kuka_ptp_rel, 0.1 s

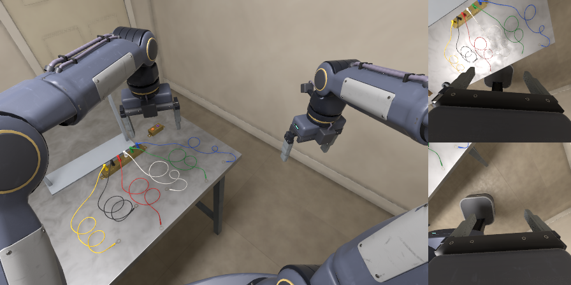R joints 9 2 -5 103 -20 71 -8, 366 -359 1068, 0 0 -100, 0 -100 0, 110. L joints -35 41 -8 64 -13 84 30, 517 15 1109, 1 1 -100, 0 -100 -1, 110. Torso joints 528. Camera 49 -22 1540, 65 -17 -74, -26 -97 0

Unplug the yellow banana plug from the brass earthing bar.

L: PTP_REL {A1 1.64, A2 -0.45, A3 -0.74, A4 1.74, A5 -1.18, A6 -2.80, A7 -1.70}
L: GRIP(70.0)
